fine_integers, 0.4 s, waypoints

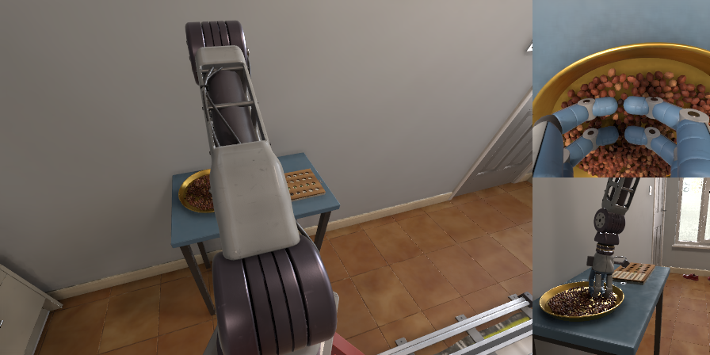R 589 -464 6, 18 -4 -98, 25 97 1, 6, tips 18 -11 131, 18 11 131, -18 11 130, -18 -11 131. Head -69 42. Camera 173 112 707, 27 -70 -66, -93 -36 0
58946,-46358,551,3750,29301,-273,570,1843,-1103,13051,1842,1067,13073,-1842,1109,13045,-1842,-1128,13078,-11977,7275

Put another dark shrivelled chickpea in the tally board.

58932,-46337,304,3735,29277,-265,0,1843,-601,13051,1842,571,13070,-1842,609,13045,-1842,-611,13078,-11971,7275
